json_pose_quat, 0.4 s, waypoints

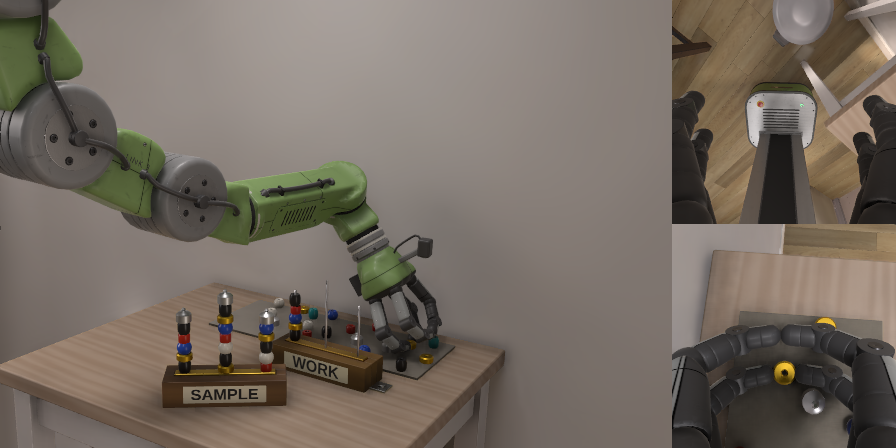R 322 -696 834, -33 -45 -83, -81 58 0, 0, tips 18 -10 130, 18 6 130, -18 16 130, -18 -17 130. L 459 -10 987, 0 0 -100, 0 -100 0, 126, tips 18 74 147, 18 -74 147, -18 -74 147, -18 74 147. Base. Camera -658 -377 1253, 96 -18 -23, -18 -98 3
{"right": {"position": [0.322, -0.696, 0.834], "rotation": [0.262, 0.437, -0.850, 0.133], "gripper": 0.000, "thumb": [0.018, -0.010, 0.130], "index": [0.018, 0.006, 0.130], "middle": [-0.018, 0.016, 0.130], "ring": [-0.018, -0.017, 0.130]}, "left": {"position": [0.459, -0.010, 0.987], "rotation": [0.001, -1.000, 0.000, 0.001], "gripper": 0.126, "thumb": [0.018, 0.074, 0.147], "index": [0.018, -0.074, 0.147], "middle": [-0.018, -0.074, 0.147], "ring": [-0.018, 0.074, 0.147]}, "base": [0.000, 0.000, 0.000]}

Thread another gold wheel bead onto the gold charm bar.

{"right": {"position": [0.322, -0.694, 0.846], "rotation": [0.263, 0.437, -0.850, 0.132], "thumb": [0.018, -0.004, 0.131], "index": [0.018, 0.005, 0.130], "middle": [-0.018, 0.017, 0.131]}}
